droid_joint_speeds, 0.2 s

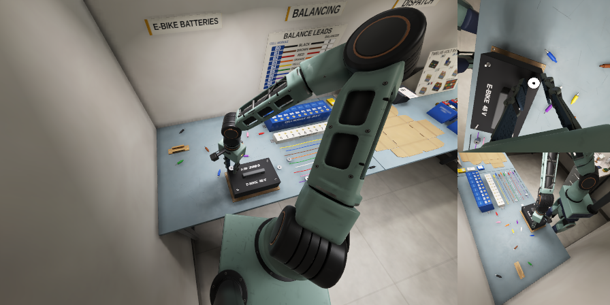R joints 23 49 60 132 -70 44 -58, 343 166 105, 1 0 -100, 56 83 0, 33. Torso joints 449. Base. Camera -9 142 753, 56 6 -83, 10 -99 0

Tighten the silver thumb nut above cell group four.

[0.18, 0.21, 0.22, 0.03, -0.19, 0.21, -1.84, 0.76, -0.001, 0.000, 0.000, 0.00]
